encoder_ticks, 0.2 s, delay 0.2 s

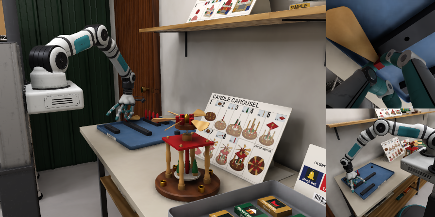R joints -45 67 65 5 52 -145, 503 474 49, -10 -1 -99, -99 -14 10, 158, tips 0 27 98, 11 -2 146, 69 94 130, -69 95 129, -13 -3 147. Torso joints 816. Base. Camera -14 -1262 506, 39 89 -22, 91 -41 -2
1532,2812,2788,2101,2645,393,158,0,27,98,11,-2,146,69,94,130,-69,95,129,-13,-3,147,816,0,0,2048

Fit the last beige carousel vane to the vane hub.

1539,2735,2861,2101,2645,464,158,0,28,99,5,-2,143,68,95,129,-68,95,130,-7,-2,144,816,0,0,2048
